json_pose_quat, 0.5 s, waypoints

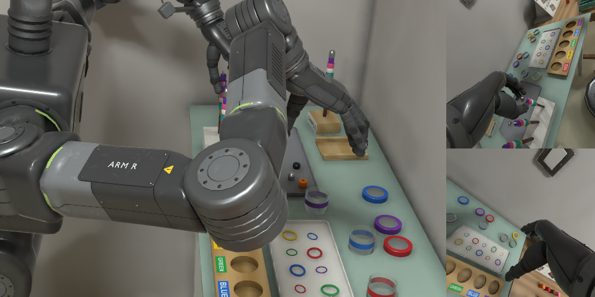R 471 -98 1055, 0 0 -100, 100 0 0, 96, tips 15 -12 123, 21 106 124, 4 106 125, -13 107 122, -28 104 102. L 366 291 963, 0 1 -100, -77 64 1, 19, tips 15 -30 125, 24 -64 125, 7 -64 125, -10 -41 61, -21 -39 55. Base. Camera 235 -1071 1584, 8 87 -48, 100 -7 4
{"right": {"position": [0.471, -0.098, 1.055], "rotation": [0.000, -0.707, -0.707, 0.001], "gripper": 0.096, "thumb": [0.015, -0.012, 0.123], "index": [0.021, 0.106, 0.124], "middle": [0.004, 0.106, 0.125], "ring": [-0.013, 0.107, 0.122], "little": [-0.028, 0.104, 0.102]}, "left": {"position": [0.366, 0.291, 0.963], "rotation": [0.000, -0.425, 0.905, 0.004], "gripper": 0.019, "thumb": [0.015, -0.030, 0.125], "index": [0.024, -0.064, 0.125], "middle": [0.007, -0.064, 0.125], "ring": [-0.010, -0.041, 0.061], "little": [-0.021, -0.039, 0.055]}, "base": [0.000, 0.000, 0.000]}

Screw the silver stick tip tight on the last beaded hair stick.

{"right": {"rotation": [0.001, -0.707, -0.707, 0.002]}, "left": {"position": [0.365, 0.289, 0.963], "rotation": [-0.004, -0.812, 0.584, 0.004], "thumb": [0.016, -0.030, 0.125], "ring": [-0.010, -0.041, 0.064], "little": [-0.021, -0.039, 0.058]}, "base": [0.001, 0.000, 0.000]}
